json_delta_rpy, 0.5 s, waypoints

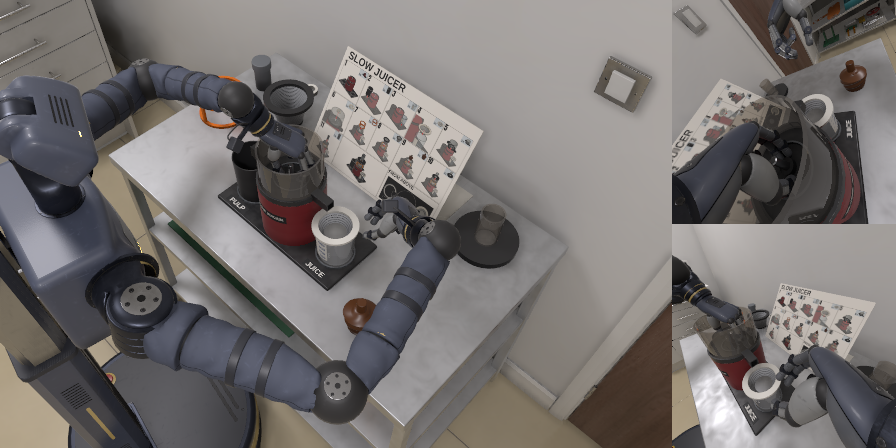R 534 -225 232, -41 49 -77, 77 64 0, 26, tips 15 26 124, 24 67 126, 6 67 125, -10 40 66, -21 39 60. L 501 23 184, 1 0 -100, -72 70 -1, 26, tips 14 -26 124, 24 -67 125, 6 -67 125, -10 -40 66, -21 -39 60. Base. Camera 34 -786 1245, 35 48 -80, 81 -59 1

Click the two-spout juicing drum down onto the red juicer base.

{"right": {"position": {"x": 3.2, "y": -0.1, "z": -1.1}, "rotation": {"roll": 0.0, "pitch": 0.2, "yaw": 0.0}, "thumb": {"thumb_x": 0.1, "thumb_y": 0.0, "thumb_z": 0.0}, "index": {"index_x": 0.0, "index_y": 0.1, "index_z": 0.0}, "ring": {"ring_x": 0.0, "ring_y": 0.1, "ring_z": 0.1}, "little": {"little_x": 0.4, "little_y": 0.7, "little_z": -0.6}}, "left": {"position": {"x": 1.1, "y": 0.7, "z": 4.4}, "rotation": {"roll": 0.4, "pitch": 0.5, "yaw": -0.1}, "grip": 0.34, "thumb": {"thumb_x": 1.4, "thumb_y": 8.6, "thumb_z": 0.6}, "index": {"index_x": 0.3, "index_y": -12.7, "index_z": 0.9}, "middle": {"middle_x": 0.0, "middle_y": -13.5, "middle_z": 0.9}, "ring": {"ring_x": 0.1, "ring_y": 0.0, "ring_z": -1.1}, "little": {"little_x": 0.9, "little_y": -0.1, "little_z": -1.8}}}
